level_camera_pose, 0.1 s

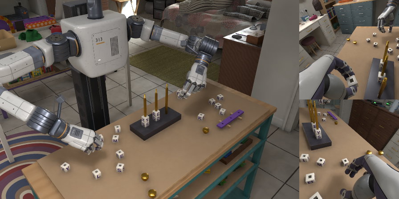R -229 673 752, 6 92 40, 99 0 -16, 36, tips 15 22 124, 23 72 125, 6 72 125, -10 40 66, -21 39 60. L 138 584 975, -40 92 5, 13 0 99, 19, tips 15 -30 124, 24 -64 125, 7 -63 126, -10 -42 56, -22 -42 51. Base. Camera 1564, -1 53 85, 100 1 0
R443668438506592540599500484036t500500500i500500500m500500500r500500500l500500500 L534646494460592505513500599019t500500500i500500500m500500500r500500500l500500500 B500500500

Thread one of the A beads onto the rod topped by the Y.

R431669431513592538595500468035m500499500 L526643490461591512529500596004t502479493i498511497m499512495
